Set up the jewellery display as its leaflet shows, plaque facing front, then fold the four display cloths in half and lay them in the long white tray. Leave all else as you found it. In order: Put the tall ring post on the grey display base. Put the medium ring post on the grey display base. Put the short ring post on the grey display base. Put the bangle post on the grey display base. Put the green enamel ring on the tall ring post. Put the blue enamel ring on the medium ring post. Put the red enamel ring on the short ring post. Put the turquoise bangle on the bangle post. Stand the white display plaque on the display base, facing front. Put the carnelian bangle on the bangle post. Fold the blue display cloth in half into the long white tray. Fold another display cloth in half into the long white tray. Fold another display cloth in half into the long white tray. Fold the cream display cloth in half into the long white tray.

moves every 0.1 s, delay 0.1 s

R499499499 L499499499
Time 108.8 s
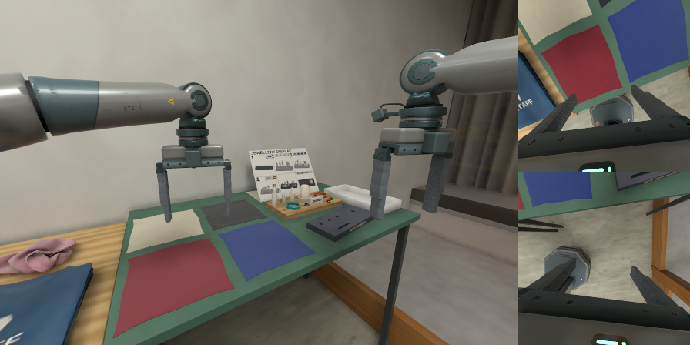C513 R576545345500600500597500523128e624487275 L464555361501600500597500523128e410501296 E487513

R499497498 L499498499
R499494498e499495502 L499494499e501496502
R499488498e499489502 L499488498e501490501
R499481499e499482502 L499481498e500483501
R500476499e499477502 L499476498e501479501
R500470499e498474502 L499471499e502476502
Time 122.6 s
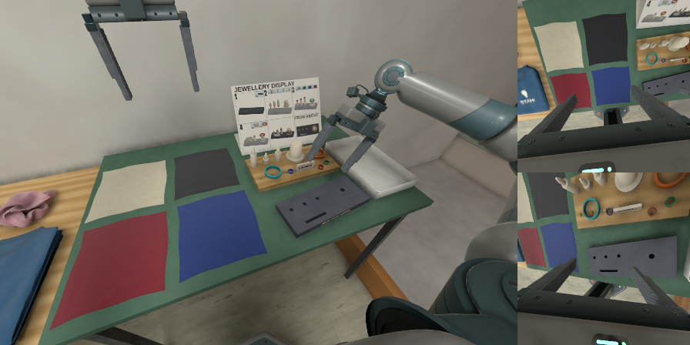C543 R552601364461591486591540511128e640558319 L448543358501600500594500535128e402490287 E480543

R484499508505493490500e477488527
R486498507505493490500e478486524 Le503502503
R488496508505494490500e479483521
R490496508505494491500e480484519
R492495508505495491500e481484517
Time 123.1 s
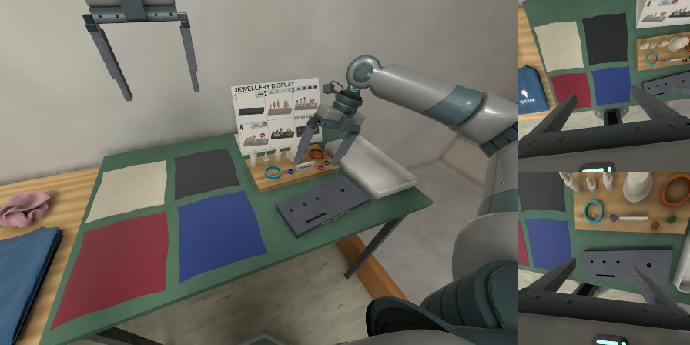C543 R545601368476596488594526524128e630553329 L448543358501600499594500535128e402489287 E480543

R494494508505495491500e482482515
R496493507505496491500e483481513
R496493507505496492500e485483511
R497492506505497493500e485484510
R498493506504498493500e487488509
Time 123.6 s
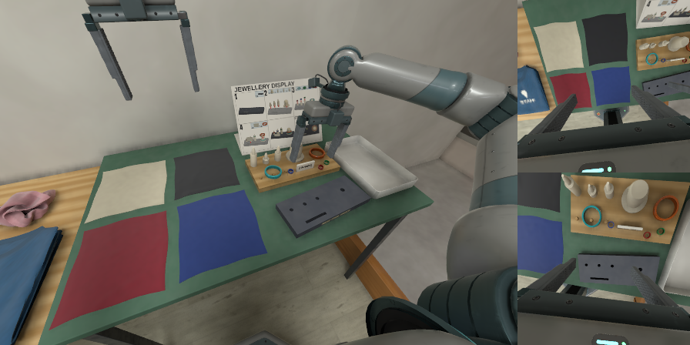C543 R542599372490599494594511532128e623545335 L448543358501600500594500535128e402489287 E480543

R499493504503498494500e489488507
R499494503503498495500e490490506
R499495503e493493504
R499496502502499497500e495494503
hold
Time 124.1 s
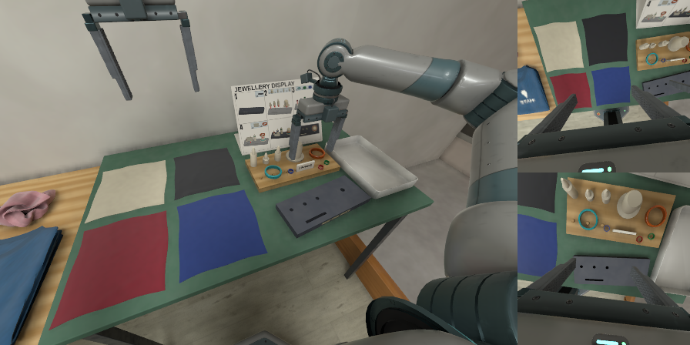C543 R542596374498600499594502535128e619539338 L448543358501600499594500535128e403489287 E480543

hold
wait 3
R499498498
R499497497
hold
hold
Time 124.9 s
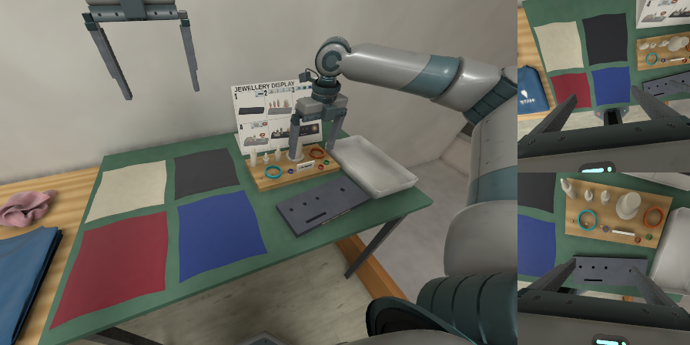C543 R542596374500600500594500535128e618538338 L448543358501600500594500535128e403489287 E480543

hold
R495499502500500500496
R489500505500500500483
R478502513
R467504519501500500484
R458506526
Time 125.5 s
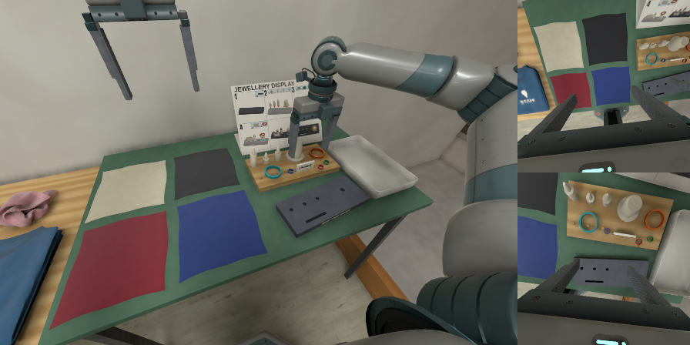C543 R539596376500600499594500535111e615538340 L448543358500600500594500535128e402489287 E480543

R452507529501500500484
R450507531
R449507532501500500484e443498525
R449507532
R449507532501500500485
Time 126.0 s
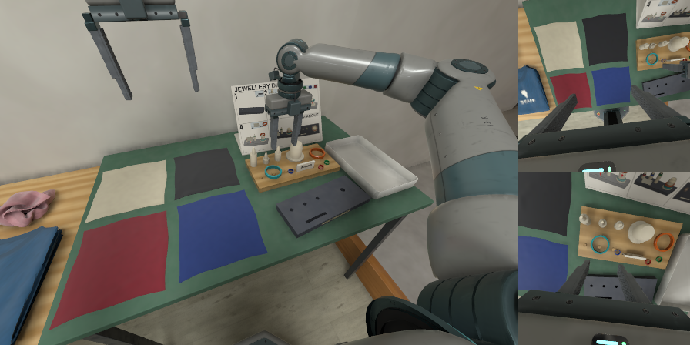C543 R520599389500600499594500535063e595538351 L448543358500600500594500535128e403489287 E480543

R450507531
R454509528501500500496
R464516522
R475522515
R487527508
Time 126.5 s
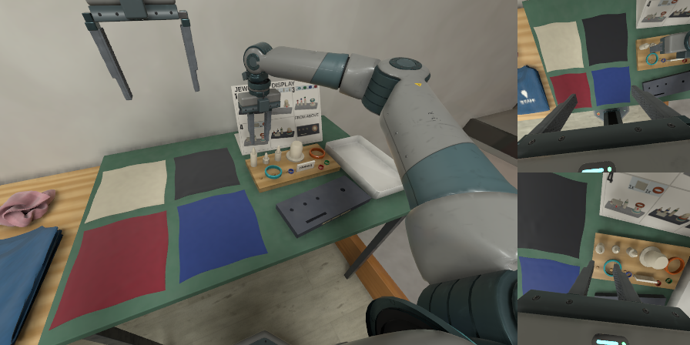C543 R500604402501600499594500535044e572539358 L449543358501600500594500535128e403489286 E480543

R495529503e491514503
R499526500
R500520499
R500511498
hold
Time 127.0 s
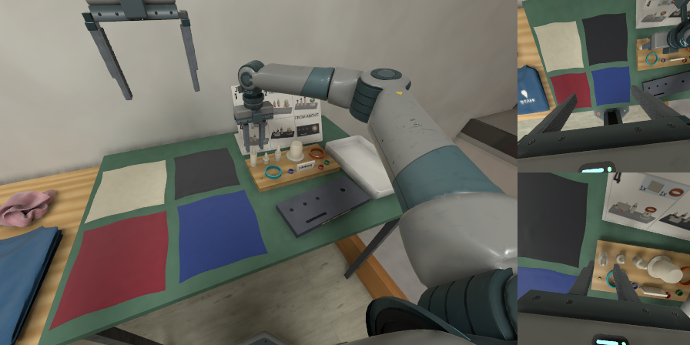C543 R496616404500600500594500535044e568545359 L449543358501600500594500535128e403489286 E480543

hold
hold
R499502500
R498507501
R497512502
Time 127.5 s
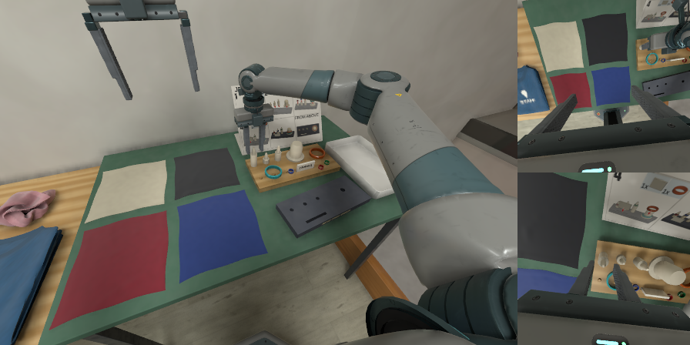C543 R496617404500600500594500535044e569546359 L449543358501600500594500535128e403489287 E480543

R497515502
R498517501
R499518500
R499518499
R499518499
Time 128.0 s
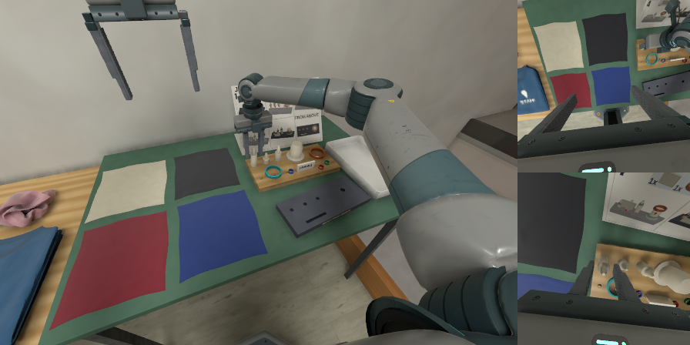C543 R495625405500600500594500535044e567550359 L449543358501600500594500535128e403489286 E480543

R499515499
R500513499
hold
R500503498
hold
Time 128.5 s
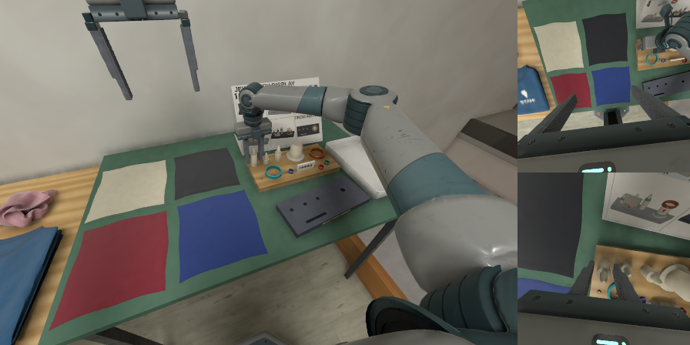C543 R495631406500600500594500535044e567554360 L449543358501600500594500535128e403489286 E480543

hold
R500498499500500501495
hold
R500499499500500500495
hold
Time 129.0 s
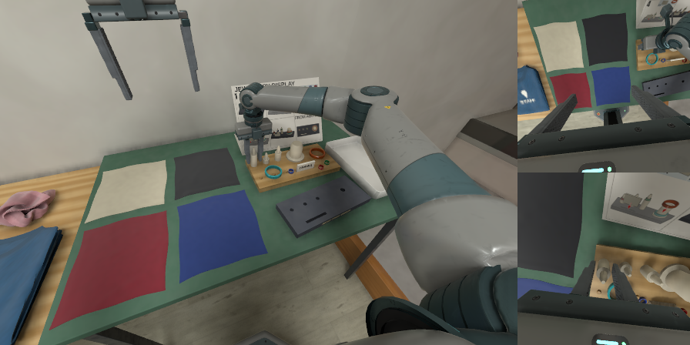C543 R495631405499600500594501535034e567554360 L449543358501600500594500535128e403489286 E480543

R499499499501500500495
hold
R500498499500500500495
hold
R500498498500500500495
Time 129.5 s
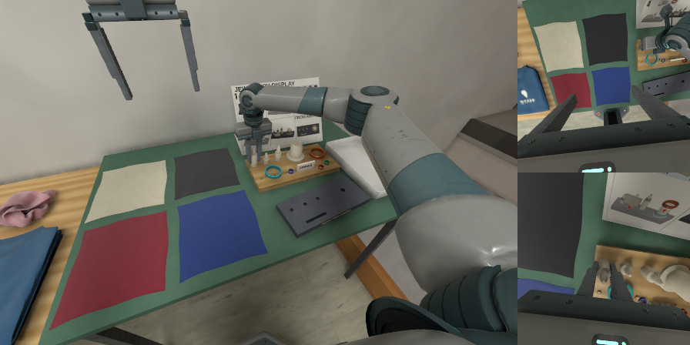C543 R495631406500600500594500535027e567554360 L449543358501600500594500535128e403489286 E480543

hold
R499499498500500500495
hold
R500499499
hold
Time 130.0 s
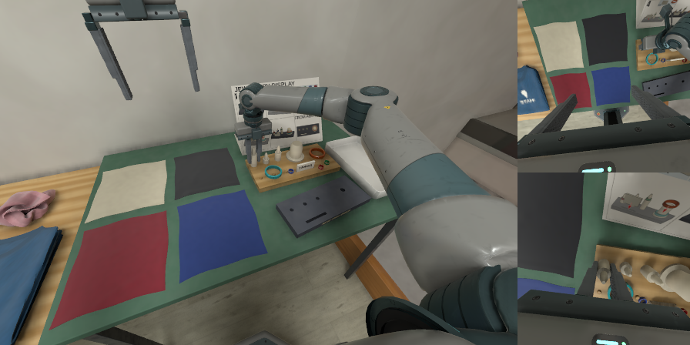C543 R495631405500600500594500535027e567554360 L449543358501600500594500535128e403489286 E480543

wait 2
R500494499
R499489499
R499483499e496490500
R499481498
R500479498
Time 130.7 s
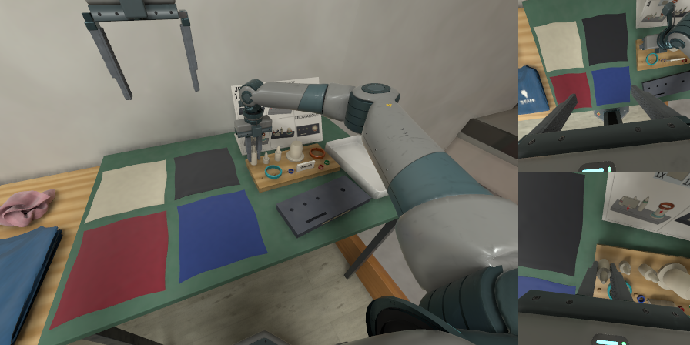C543 R495627406500600500594500535027e567552359 L449542358501600500594500535128e403489286 E480543

R501477497
R505471495
R511468489
R524474480
R536485470
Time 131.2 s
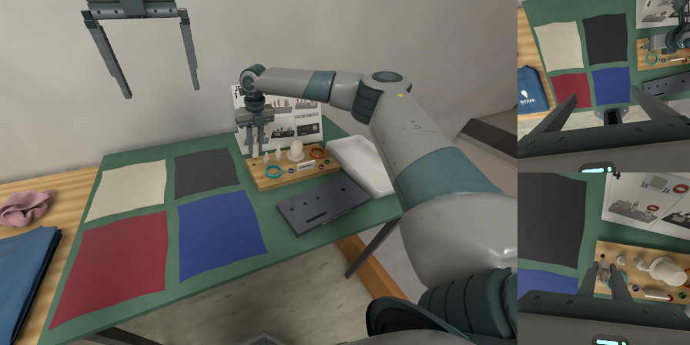C543 R498616404500600500594500535027e570546359 L449542358501600499594500535128e403489286 E480543

R545495464500500499500e552497488
R548498461e554497485
R548499460e552498483
R547500460e552500480
R547500461
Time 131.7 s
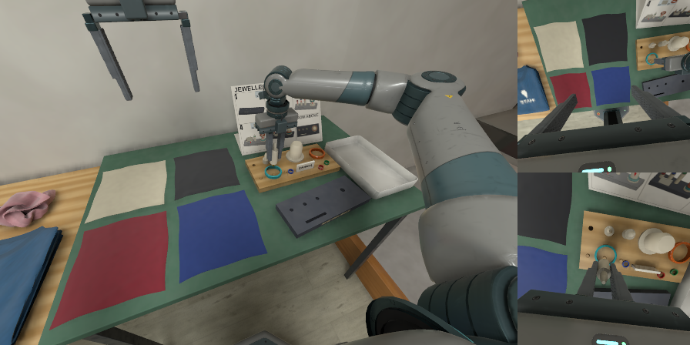C543 R516614389500600501594500535027e591544353 L449543358501600499594500535128e403489287 E480543

R547499461
R548499461
R548499461
R548499461
R546500462
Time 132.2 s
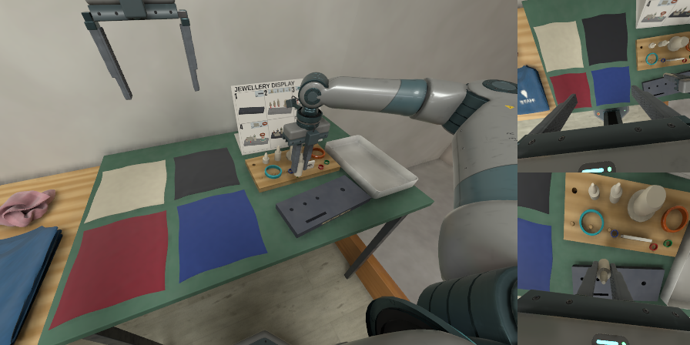C543 R539614371500600501594500535027e618545339 L448542358501600499594500535128e403489287 E480543

R541502466
R533506472
R522513481e520504482
R511519489
R504520495
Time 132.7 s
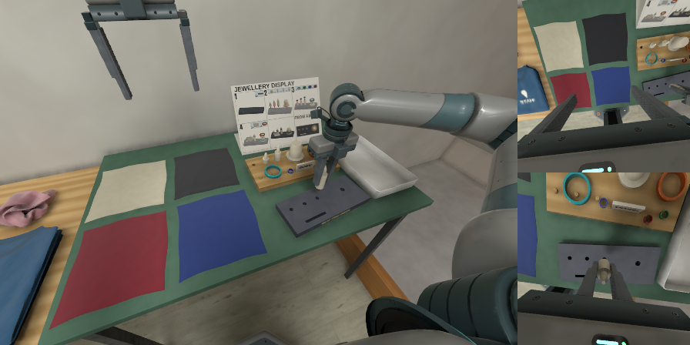C543 R552617361500600501593500536027e630548330 L448542358501600500594500535128e402489287 E480543

R501517498
R500510498
hold
hold
L499499498
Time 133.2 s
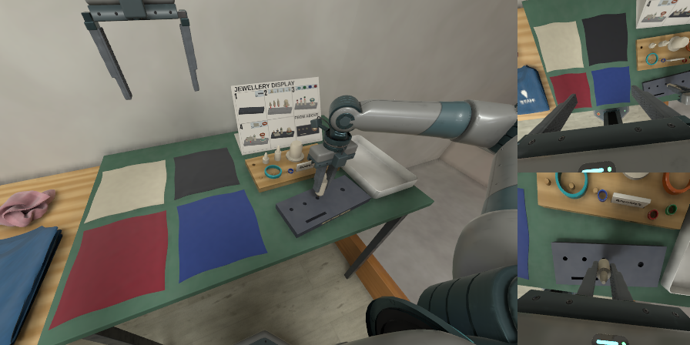C543 R553623360500600500594499535027e631550329 L448542358501600500594500535128e402489287 E480543

hold
R499499499
R499502500
R499505500500500501500
R499507500
R499507499
R499506499
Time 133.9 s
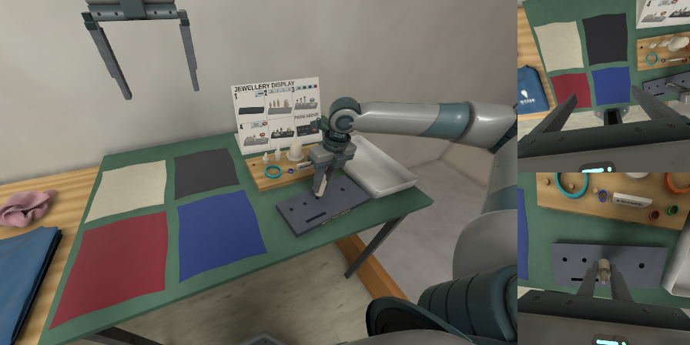C543 R552625361500600500593500535027e631551329 L448543358501600500594500535128e403489287 E480543

R499506499
R499505499
R499505499
hold
hold
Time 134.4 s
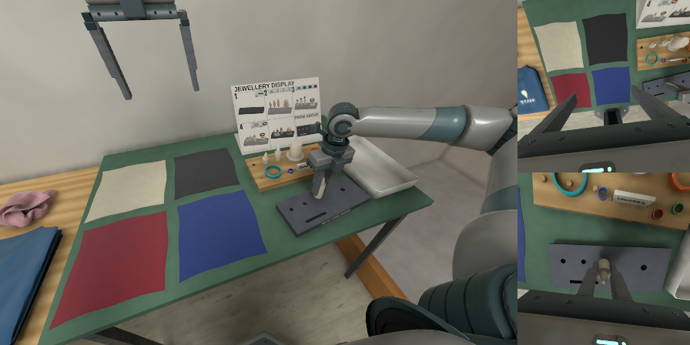C543 R552628361500600500594500535027e631551329 L448543358501600500594500535128e402489287 E480543

hold
hold
R500501499
R500503499
R500505499
R500506498
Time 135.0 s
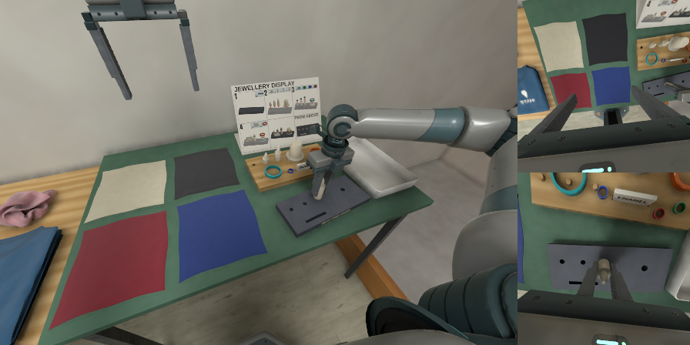C543 R552629361500600500594500535027e631552329 L448543358501600500594500535128e403489287 E480543

R499505498
R499505498
hold
hold
hold
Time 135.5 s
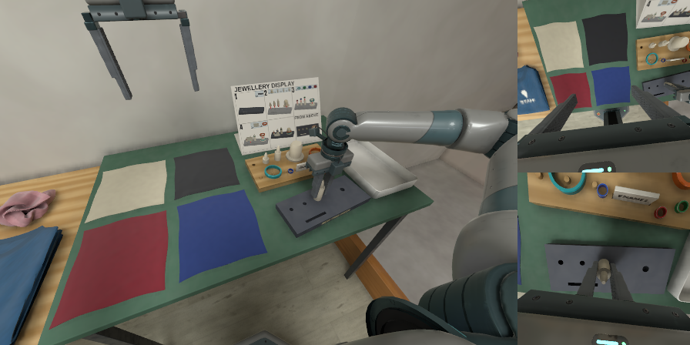C543 R552631361500600501594500535027e631553329 L448542358501600500594500535128e403489287 E480543

R499504499500500500490
R499506499
R499507499
R499509499
R499510499
R499511499
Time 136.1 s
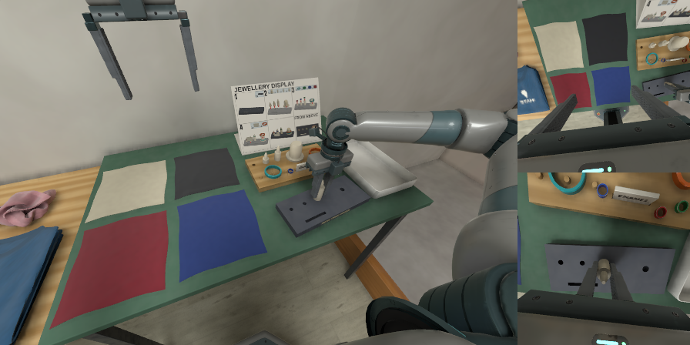C543 R552631361500600501594500535027e631553330 L448543358501600500594500535128e403490288 E480543

R499512499
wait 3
R500510498499500500500
R500509498
R499508498
R499507498498500499500
hold
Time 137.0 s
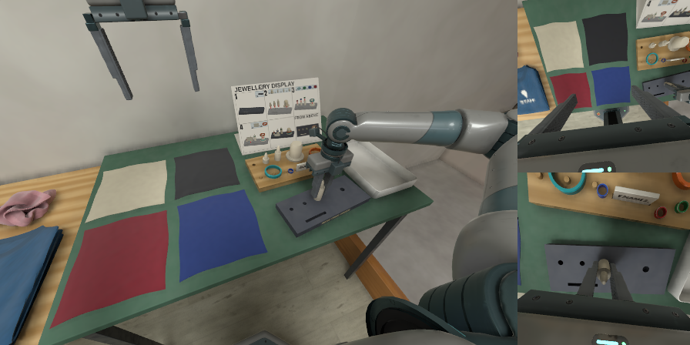C543 R553631362500600501594500535027e631553330 L448543358501600500594500535128e403490288 E480543

hold
hold
R499505498
R500502498
R500499498
R499496498
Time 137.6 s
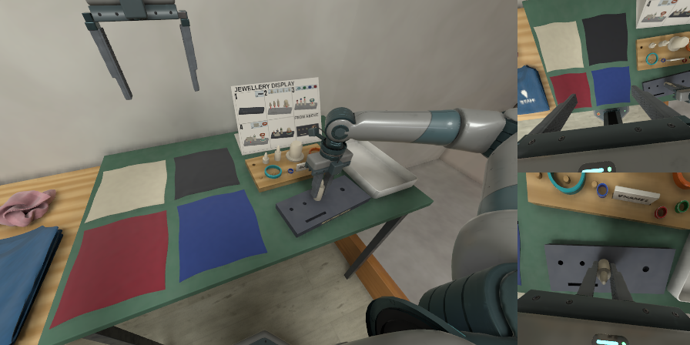C543 R552631361500600500594500535027e630553330 L448542358501600500594500535128e403489288 E480543

hold
R499496498
hold
hold
hold
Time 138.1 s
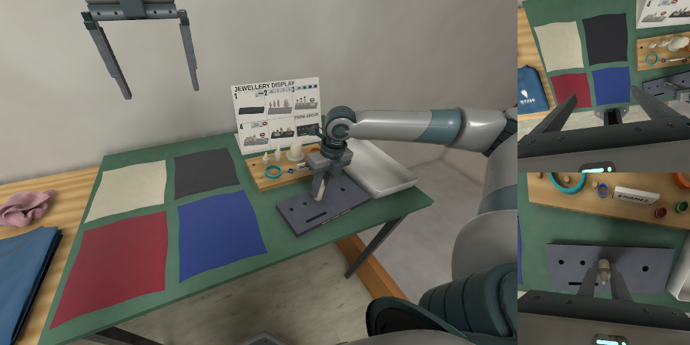C543 R552630361501600499594500535027e630552330 L448542358501600500594500535128e402489287 E480543

R500500499
R500501499500499501500
R500502499
R500502499501500501500
R499501499501500500500
hold
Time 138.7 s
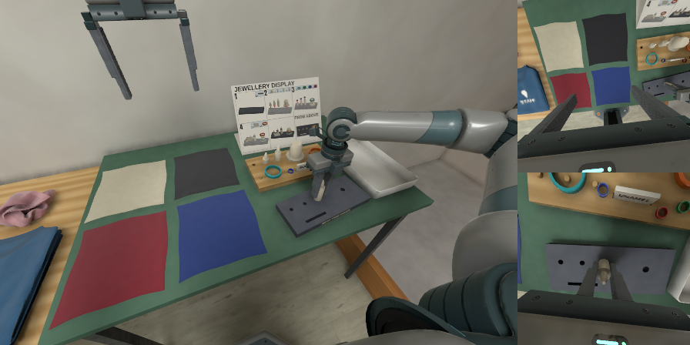C543 R552631361499600500593501536027e631553329 L448542358501600500594500535128e403489287 E480543

hold
hold
R499500499500500500518
hold
hold
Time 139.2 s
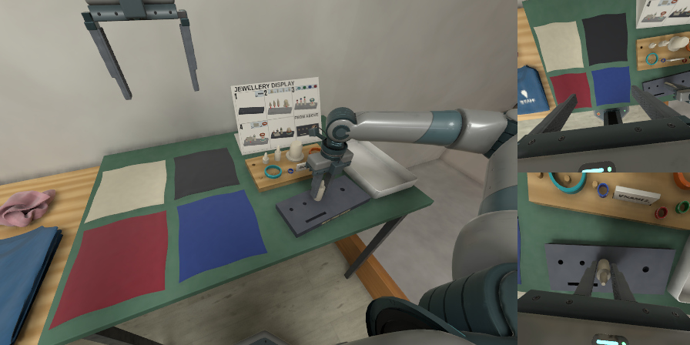C543 R552631361500600500593500536044e631553329 L448542358501600500594500535128e403489287 E480543

hold
R500499498
hold
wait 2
R499494499
R499487499
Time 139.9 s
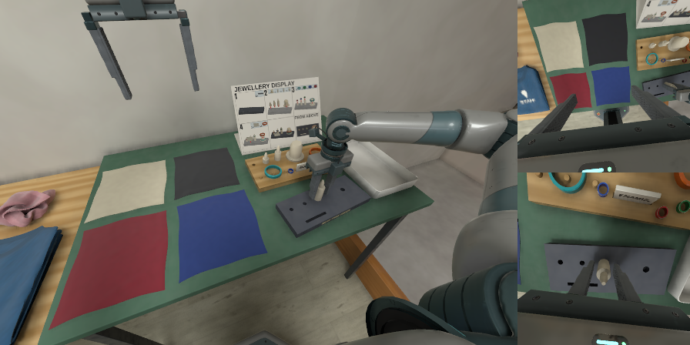C543 R552631361500600500593500536045e631553329 L448542358501600500594500535128e403489287 E480543

R499475499
R500466499
R500459499e499485500
R500457499e499483500
R498455501
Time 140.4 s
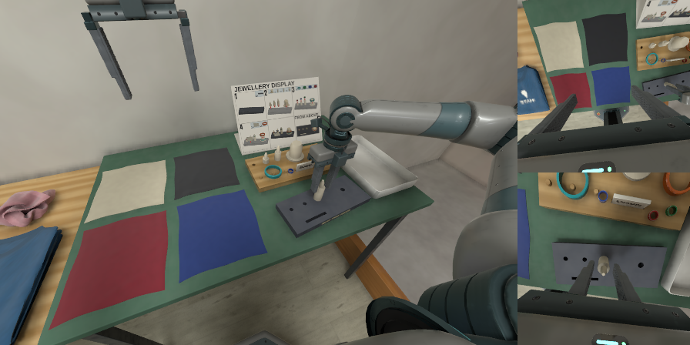C543 R553621361500600500593500536045e631550328 L448543358501600499594500535128e402489287 E480543

R495457505
R487469520
R478484535500500500497
R471497547
R469502552e459494532
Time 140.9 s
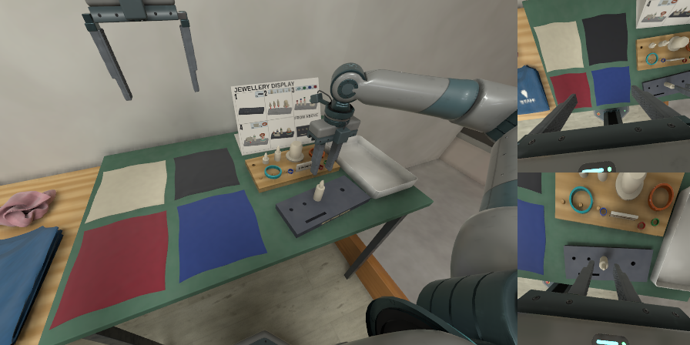C543 R548606369500600499593501536042e623544335 L448543358500600500594500535128e402489287 E480543

R468502552
R468502552
R468502552
R468503552
R469503552
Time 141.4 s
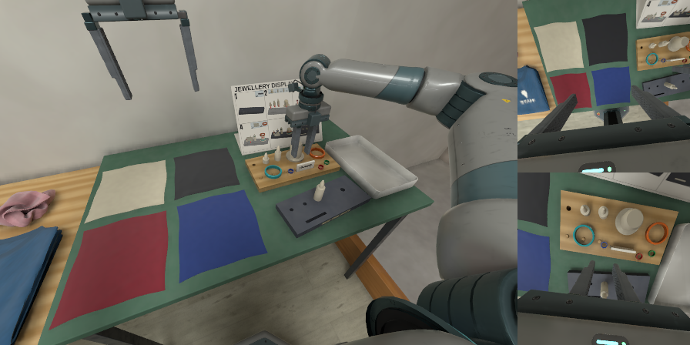C543 R534607392500600499593501536042e605542348 L448543358500600500594500535128e403489287 E480543

R469504552e448501523
R471506547e448502521
R475511540e452505518
R483518528
R490525516
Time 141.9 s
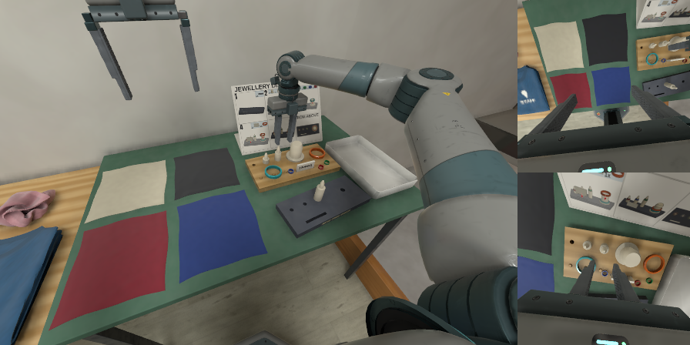C543 R523610410500600499593501536042e588543354 L448543358500600500594500535128e403489286 E480543

R497530507
R499531501
R499528499
R499525499
R499523499
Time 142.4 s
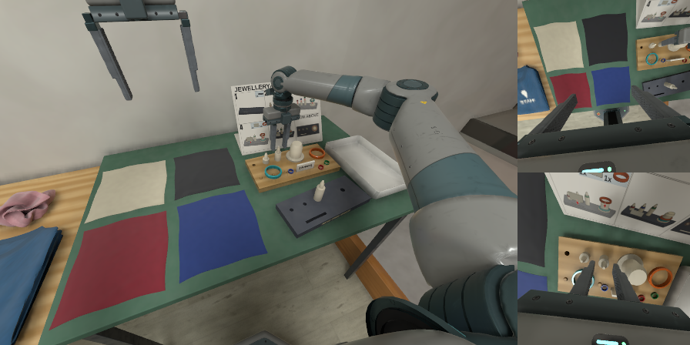C543 R521623415500600500593500536042e583551356 L448543358500600500594500535128e403489286 E480543

R499521499
R500519498e496509502
R500515498e496506502
R500508498
R499503499
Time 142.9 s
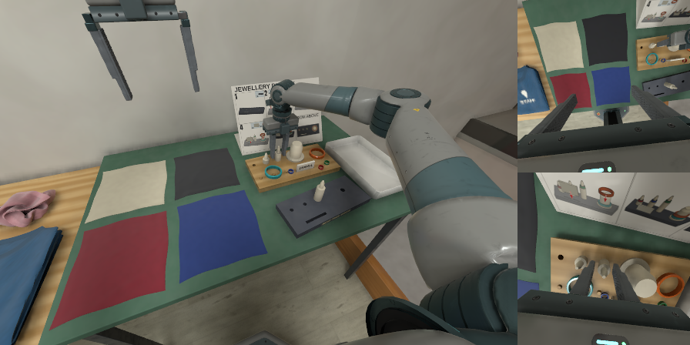C543 R521632415500600500593500536042e583554356 L448543358501600500594500535128e403489286 E480543

hold
hold
hold
R500499498500500500495
hold
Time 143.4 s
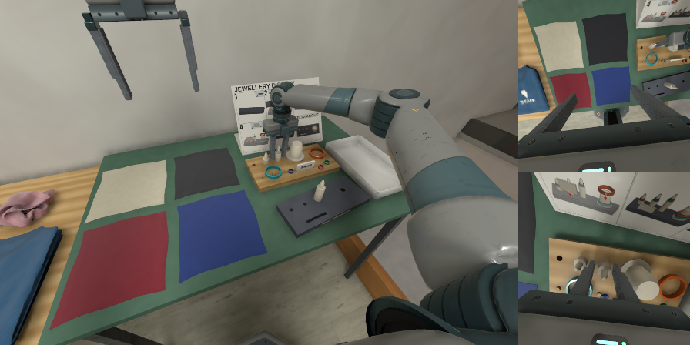C543 R521633415500600500593500536040e583554357 L448543358501600500594500535128e403489286 E480543

R501499498500500500495
hold
R500498499500500500495
hold
R499498499500500500495
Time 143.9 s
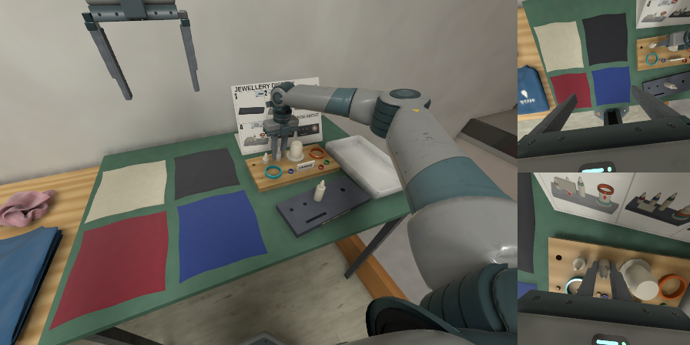C543 R521633415499600500593501536028e583554357 L448543358501600500594500535128e403489286 E480543

hold
R499498498500500500495
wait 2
R500494499500500499504
R500490499
R500484499
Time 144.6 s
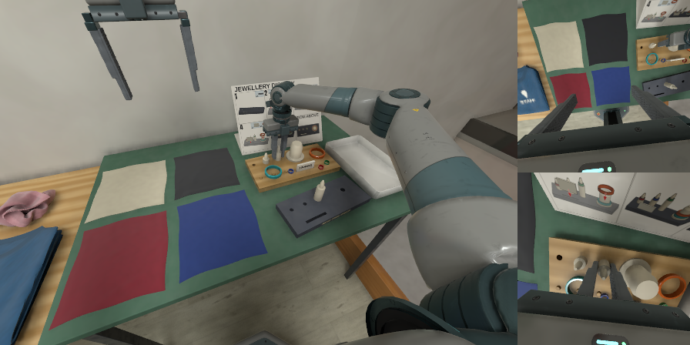C543 R521632415500600500593500536027e583554357 L448543358501600500594500535128e403489286 E480543

R499481498
R499477498
R500474496
R504472487
R508473474
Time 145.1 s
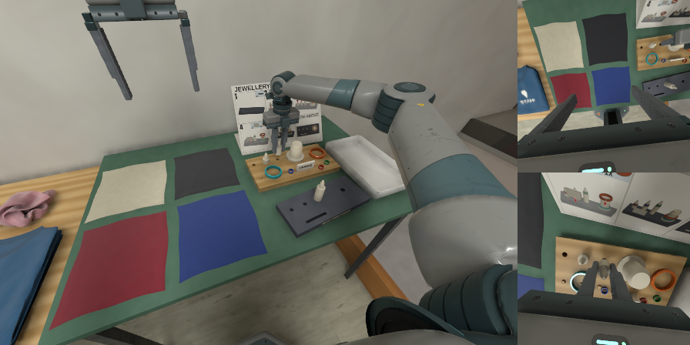C543 R521624414500600500593500536027e583551356 L448543358501600499594500535128e403489286 E480543

R513481459e532490489
R516489449e539493485
R518496444e541496483
R518499442e538499483
R517499442
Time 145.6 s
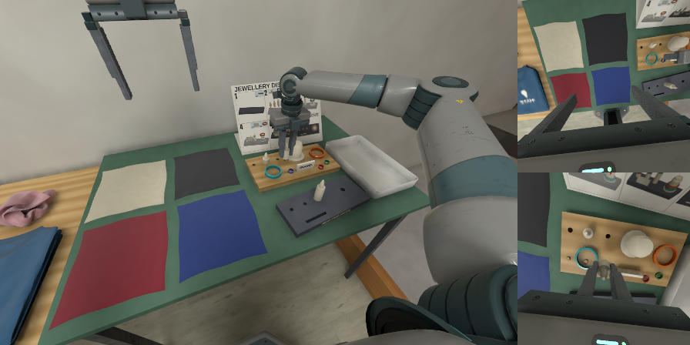C543 R528618394500600501593500536027e601546350 L448543358501600499594500535128e403489287 E480543

R517499441
R517499441
R518499441
R518499442e530502481
R518500444e528501481
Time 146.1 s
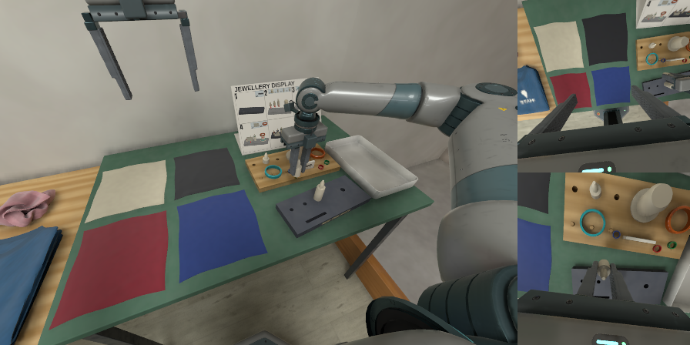C543 R535618370500600501593500536027e616547341 L448543358501600499594500535128e403489287 E480543

R515503451e522501484
R512508460499500500500
R507514474
R503519485
R501520494
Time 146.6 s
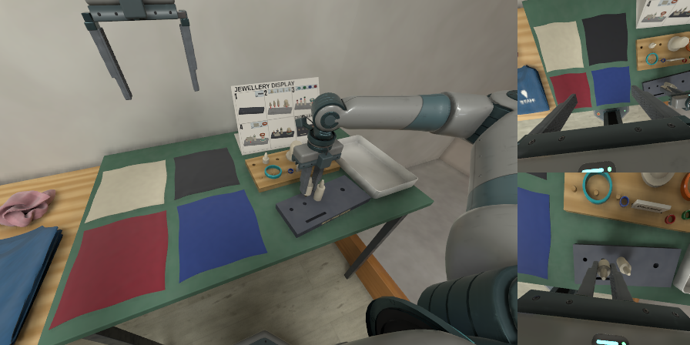C543 R540621355500600500593500536027e623548336 L448543358501600500594500535128e403489287 E480543

R500517497
R500510499
hold
hold
hold
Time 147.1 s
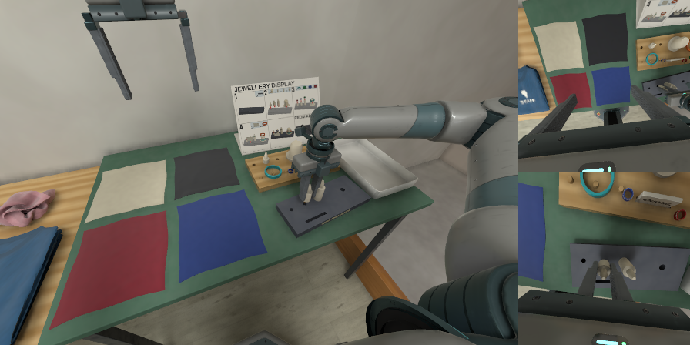C543 R540626354500600500593500536027e623551336 L448543358501600500594500535128e403489287 E480543

hold
R499502498
R499504498
R499507498
R499507499
R499507499
R499507499
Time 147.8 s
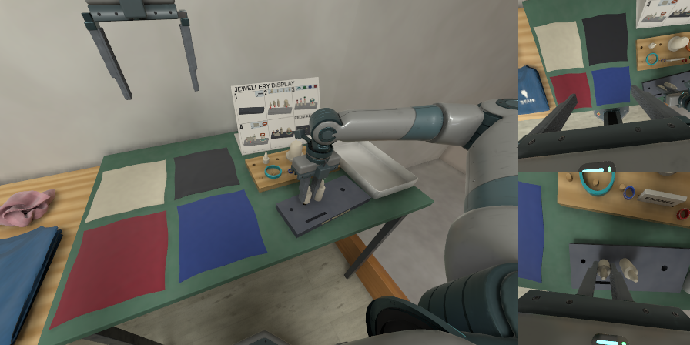C543 R540629354500600500593500536027e623552336 L448543358501600500594500535128e403489287 E480543

R499507499
R500507499
R500507499
R500506499
hold
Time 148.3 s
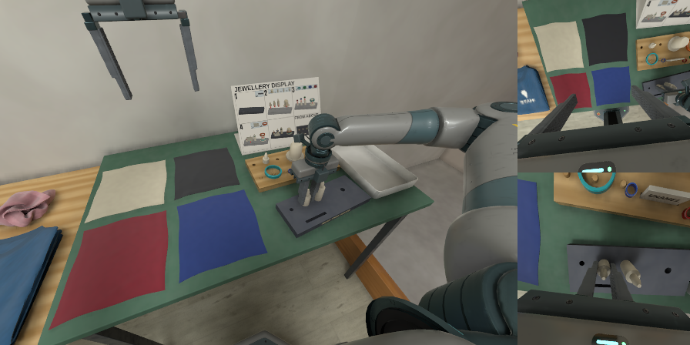C543 R540632354500600500593500536027e623553337 L448543358501600500594500535128e403489287 E480543

R499502499
hold
hold
R499502499500500500510
hold
hold
